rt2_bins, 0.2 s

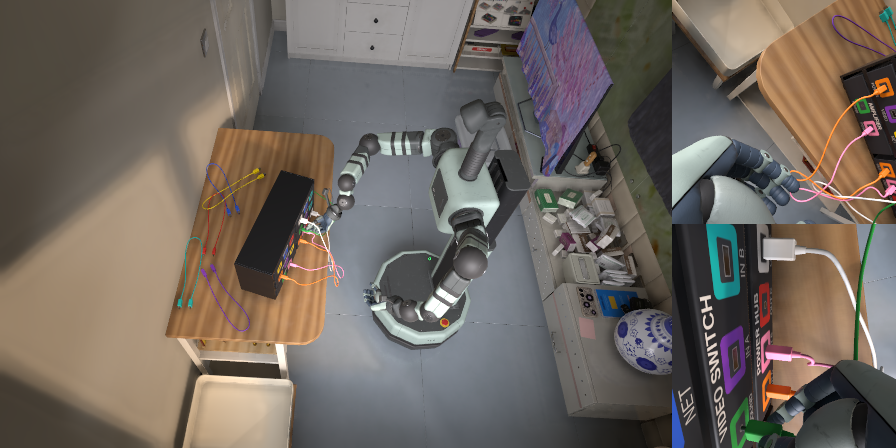R 613 -20 115, 93 31 -18, -18 -3 -98, 0, tips 10 31 104, 13 50 106, 5 38 53, -8 36 47. L 416 306 219, 28 -94 -19, -43 -29 86, 24, tips 12 -21 104, 18 -58 106, 3 -57 105, -10 -58 102. Base. Camera 674 965 1658, -10 -54 -83, -99 9 5

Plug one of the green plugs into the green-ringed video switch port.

0 130 128 128 128 128 128 255 129 137 122 130 119 121 128 128 128 128 128 128 128 128 128 128 128 128 181 128 128 128 128 128 128 128 128 128 128 128 128 128 128 128
